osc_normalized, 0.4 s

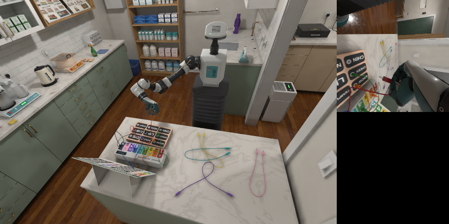R 563 -359 1110, 68 19 -71, -29 96 -2, 0, tips 16 39 106, 19 53 108, 7 45 63, -10 43 56, -22 42 51. Base. Camera 1302 43 1898, -69 -26 -68, -28 96 -9

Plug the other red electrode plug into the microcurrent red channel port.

[-0.351, -0.316, 0.350, 0.031, -0.278, 0.307, 1.00, 0.000, 0.000, 0.000, 0.000, 0.000, 0.000, 0.000, 0.000, 0.000, 0.000, 0.000, 0.000, 0.000, 0.000, 0.000, 0.000, 0.000, 0.000]
